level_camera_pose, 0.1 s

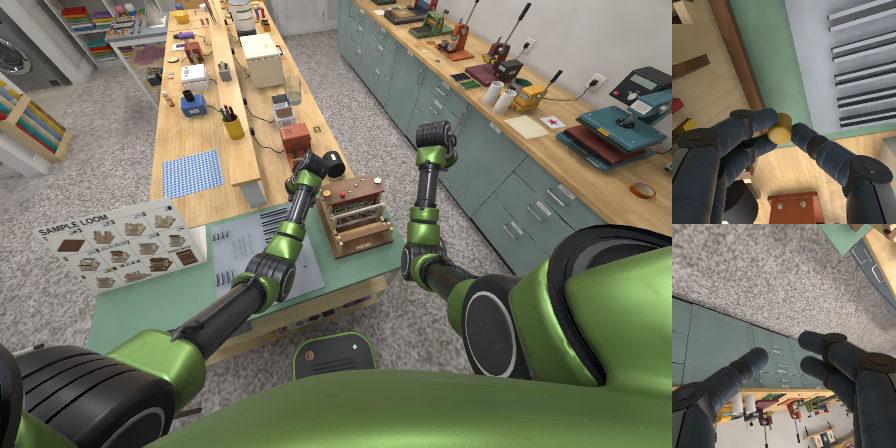R 342 594 619, 6 82 57, -90 -20 38, 25, tips 0 -22 145, 12 20 147, -12 20 146. L -126 719 533, 5 99 13, -100 5 1, 8, tips 0 13 145, 12 -13 146, -12 -12 147. Base. Camera 899, 0 85 52, 100 0 0
R586648405506582557410480538025t500500500i500500500m500500500 L468680383505599513400505501008t500500500i500500500m500500500 B500500500

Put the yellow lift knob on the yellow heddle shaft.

R585648405506582557410481538025 L483664386509599512403506522000t500481490i500516493m500517492
